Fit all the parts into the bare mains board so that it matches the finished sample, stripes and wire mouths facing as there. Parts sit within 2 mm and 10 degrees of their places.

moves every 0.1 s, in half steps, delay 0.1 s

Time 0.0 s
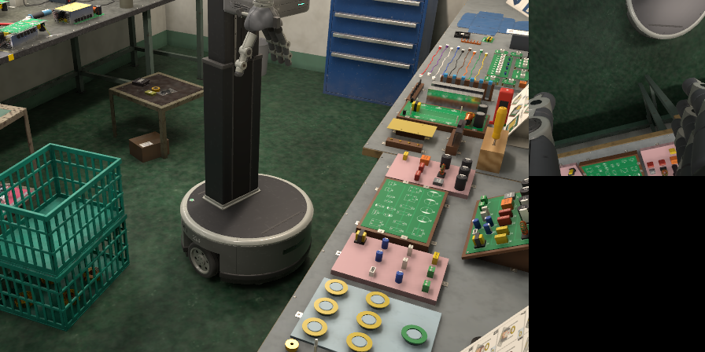C530 R505649689500600500570500572152t500408676i530590678m500590678r470590678e483513758

hold
B500500497
B500500490
B500500479
B500500469
R497500500 B500500460
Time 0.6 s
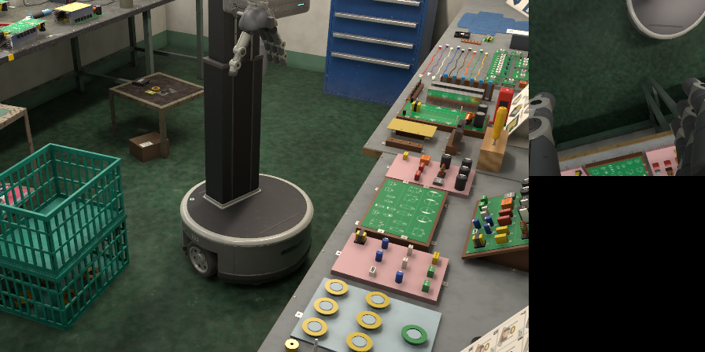C530 R497649688500600500574500567152t500408676i530590678m500590678r470590678e480513759

B500500451
B500500444
B500500437
B500500432
R497500500 B500500427
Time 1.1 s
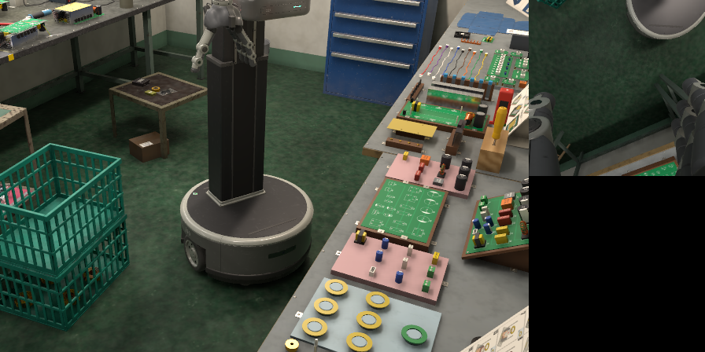C530 R464649692500600500588500547152t500408676i530590678m500590678r470590678e467513764

B500500424
B500500422
B500500422
B500500423
B500500426
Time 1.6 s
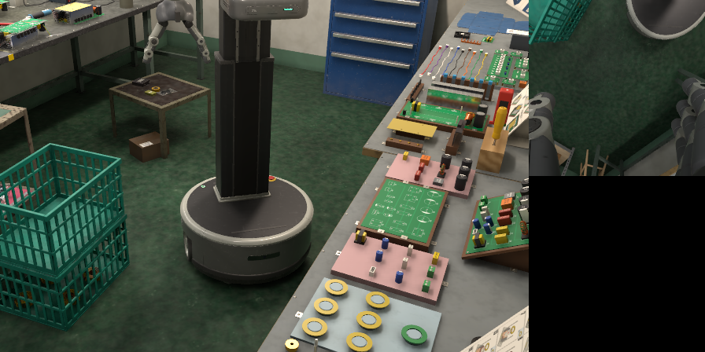C530 R428649706500600500598500518152t500408676i530590678m500590678r470590678e452513774

B500500429
B500500434
B500500440
B500500448
R503500500 B500500457
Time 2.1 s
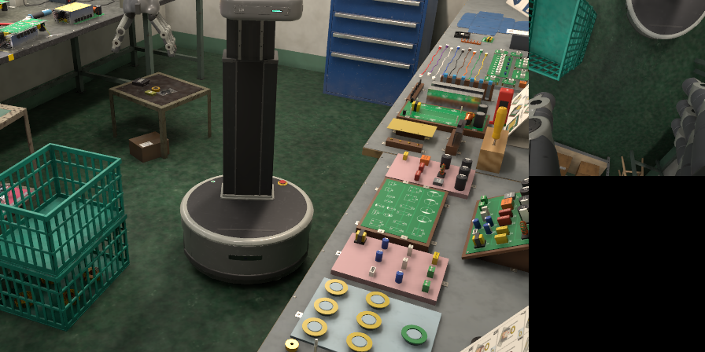C530 R406649723500600500600500497152t500408676i530590678m500590678r470590678e443513786

B500500466
B500500474
R501500498 B500500484
R502500497
B504500500
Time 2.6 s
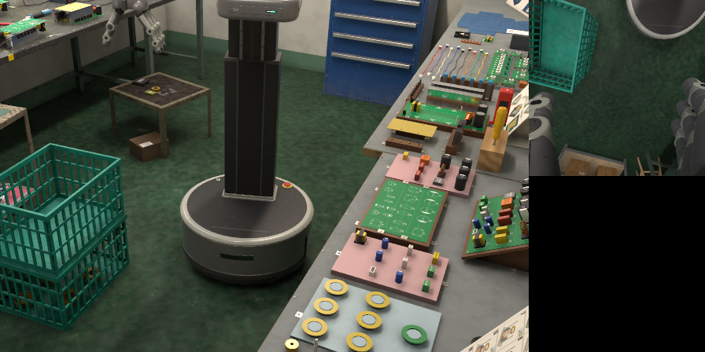C530 R399649731500600500599500488152t500408676i530590678m500590678r470590678e441513790

B510500501
B517500501
B523500501
B530500501
B536500500
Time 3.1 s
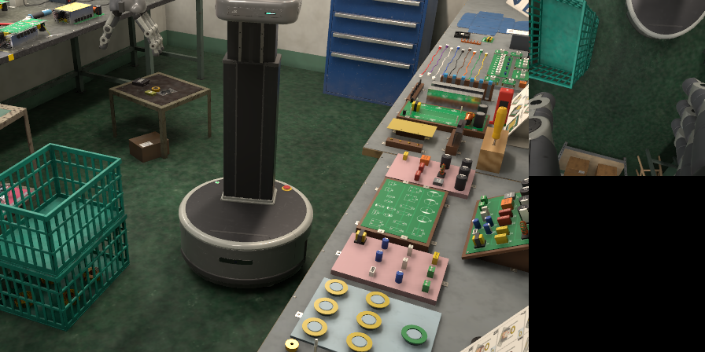C530 R398649720500600500599500489152t500408676i530590678m500590678r470590678e440513779

B541500500
R498500499 B546500501
B551500501
B556500500
B560500500
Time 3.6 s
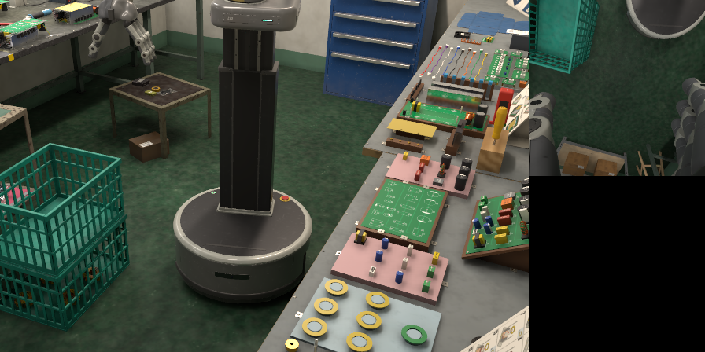C530 R395649693500600500599500489152t500408676i530590678m500590678r470590678e437513753

B563500501
B566500501
B568500501
B570500501
B571500501
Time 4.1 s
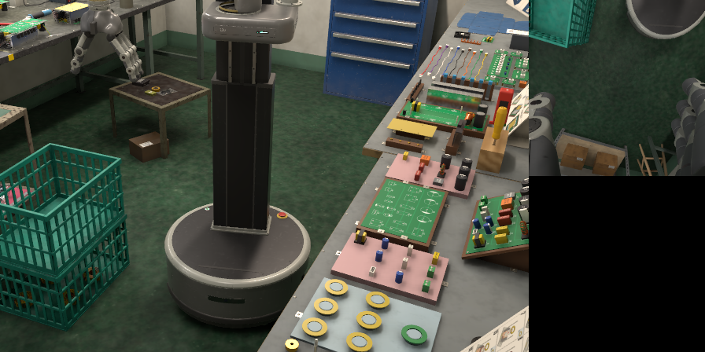C530 R391649656500600500599500489152t500408676i530590678m500590678r470590678e433513716

B571500501
B571500501
B570500501
B568500500
B566500500
